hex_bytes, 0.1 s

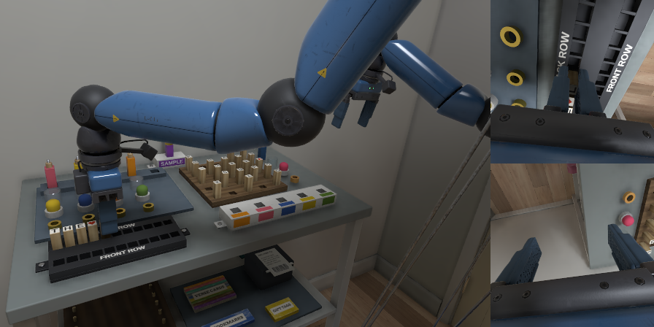R 310 227 907, -13 98 12, -87 -6 -50, 94. L -239 360 539, 0 100 0, 49 0 -87, 14. Base. Camera 1255, 2 38 93, 100 -6 0

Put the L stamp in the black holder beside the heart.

8008008008008008000007FF7FE807800800800B5A800800800
